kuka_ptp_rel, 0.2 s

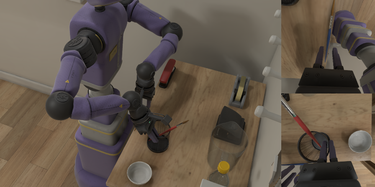R joints 113 80 -125 129 55 -58 61, 355 -251 90, 50 0 -87, 0 -100 0, 6. L joints 83 -1 -97 101 -102 86 13, 253 -92 52, 0 0 -100, -100 1 0, 24. Torso joints 371. Camera 534 -847 984, -25 63 -73, 93 38 1

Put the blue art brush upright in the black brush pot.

R: GRIP(5.0)
L: PTP_REL {A1 -0.79, A2 -0.21, A3 -0.82, A4 -0.66, A5 -0.87, A6 -0.72, A7 -0.21}
